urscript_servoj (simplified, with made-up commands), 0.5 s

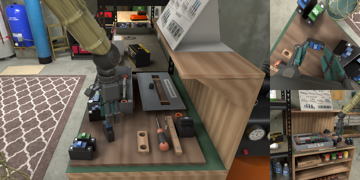R joints 149 17 5 118 -31 -35 22, 646 -284 111, 0 0 -100, 2 100 0, 52. Torso joints 643. Camera 471 -845 558, 38 77 -50, 90 -44 1
servoj([2.5969, 0.3041, 0.0799, 2.0543, -0.5422, -0.6153, 0.3870])
rq_move(136)
set_torso([0.643])

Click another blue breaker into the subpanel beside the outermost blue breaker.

servoj([2.5807, 0.3088, 0.0799, 2.0502, -0.5548, -0.6047, 0.3854])
